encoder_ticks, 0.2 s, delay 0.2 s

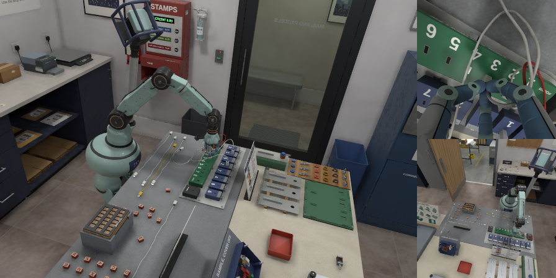R joints -9 29 93 -2 49 -78, 514 87 953, 1 0 -100, 2 100 0, 3, tips 0 -10 146, 8 3 145, -9 3 145. Torso joints 275. Base. Camera 885 -1425 2023, -21 82 -53, 95 30 8
1940,2381,3103,2028,2611,1155,3,0,-10,146,8,3,145,-9,3,145,275,0,0,2048

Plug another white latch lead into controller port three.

1937,2377,3111,2021,2609,1163,11,0,-13,146,12,12,149,-12,12,150,274,0,0,2048
